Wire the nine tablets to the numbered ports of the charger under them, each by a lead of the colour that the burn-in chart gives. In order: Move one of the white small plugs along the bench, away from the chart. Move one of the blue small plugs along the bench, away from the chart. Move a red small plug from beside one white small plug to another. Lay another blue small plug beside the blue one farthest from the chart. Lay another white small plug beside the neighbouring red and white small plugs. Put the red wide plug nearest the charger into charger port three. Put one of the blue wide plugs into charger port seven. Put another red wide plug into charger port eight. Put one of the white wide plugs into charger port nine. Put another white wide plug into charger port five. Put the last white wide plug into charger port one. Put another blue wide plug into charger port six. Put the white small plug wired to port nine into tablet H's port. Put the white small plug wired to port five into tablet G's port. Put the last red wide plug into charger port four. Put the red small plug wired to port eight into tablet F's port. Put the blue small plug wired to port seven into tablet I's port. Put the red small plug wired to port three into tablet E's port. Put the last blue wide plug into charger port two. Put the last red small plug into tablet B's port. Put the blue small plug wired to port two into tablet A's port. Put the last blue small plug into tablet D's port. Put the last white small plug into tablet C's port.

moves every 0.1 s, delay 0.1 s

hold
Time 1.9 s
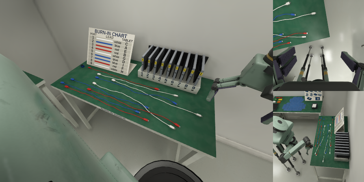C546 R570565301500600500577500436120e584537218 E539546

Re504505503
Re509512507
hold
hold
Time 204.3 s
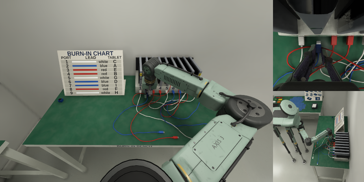C543 R517628384501598521600500498015e574567301 E500543

hold
hold
R499500502
R499500505
R499500506
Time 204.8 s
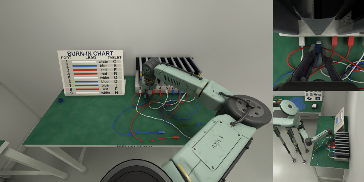C543 R517628384500598521600500498015e574567301 E500543

R500500507
R500499508
R500499508
R500499508
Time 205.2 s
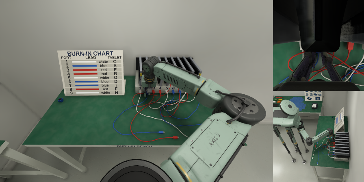C543 R517628387500598521600500498015e573567303 E500543

R500499509501499500500
R500499510
R500499510
hold
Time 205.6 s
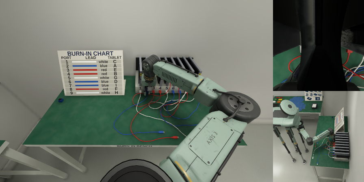C543 R517627390500598520600500499015e571568306 E500543

R500500506
R500500503
R500500501
R500500500
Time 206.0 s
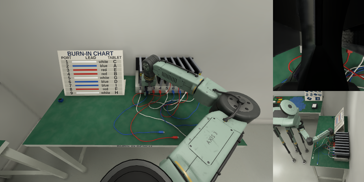C543 R517627389500598520600500499015e571568305 E500543

hold
hold
R500499501501501500514
hold
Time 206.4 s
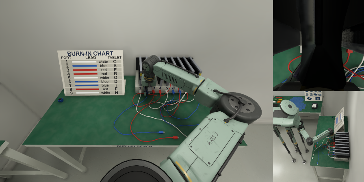C543 R517627389500598521600500499015e572568305 E500543

R500500500500500500500
hold
hold
R500500500
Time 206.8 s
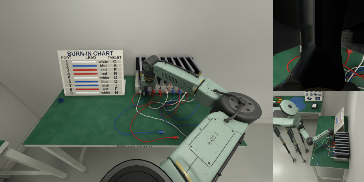C543 R517627389500598521600500499029e572568305 E500543

R500493497e501493497
R500481490500501500500e503485492
R503467484499506500500
R508456479498514500500
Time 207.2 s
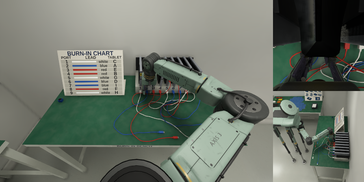C543 R517622386501598521600500497029e572565303 E500543

R512454476497521501500e503472484
R514460475496526501500e502471483
R516469472496529501500e503475480
R517478466496529502500e506481475
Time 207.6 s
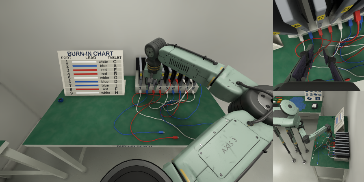C543 R522603376506598516593500464029e574553296 E500543

R517485461496529502500e508485471
R517489458496530502500e509487468
R517493455496530503500e510490463
R517496453496530504500e510492457
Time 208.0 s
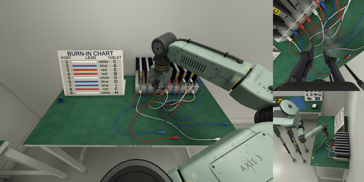C543 R530597358508599508569501427029e577546283 E500543

R517502451497529504500e509495453
R517507446497530504500e509499446
R516514444497528504500e508504442
R514522446498525504500e505509441
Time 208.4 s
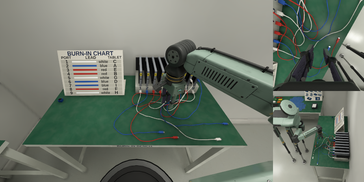C543 R537598336504600502531501405029e582544262 E500543

R512530452499521503500
R509537461499516502500
R506540474499511502500
R503537487499506501500
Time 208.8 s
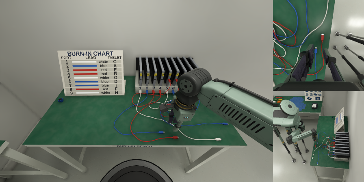C543 R541610319501600501505501400029e583550238 E500543

R501532494e502510497
R500524498
R500514500
R500506500
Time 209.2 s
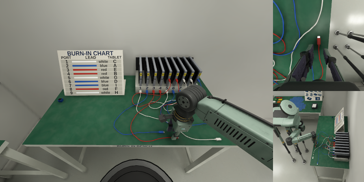C543 R542625315500600500499500400029e584556235 E500543

hold
hold
R503502499500500500490
R506505499500499500500
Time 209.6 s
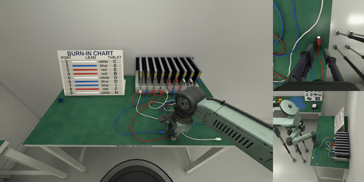C543 R542626315500600500500500400029e585556236 E500543

R507507499
R505508499500499500500
R503509499
R501509500
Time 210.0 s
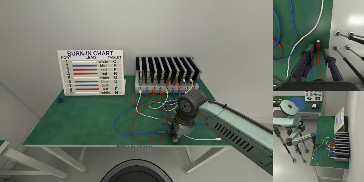C543 R545629314500600500501500400024e585558234 E500543

R500509500
R500508500
R500505500
R500503500
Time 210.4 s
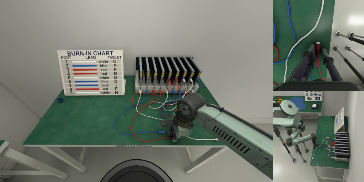C543 R545633314500600500501500400019e585560234 E500543

hold
hold
R500501500500500500491
R500501500500500500491
R500501500500500500491
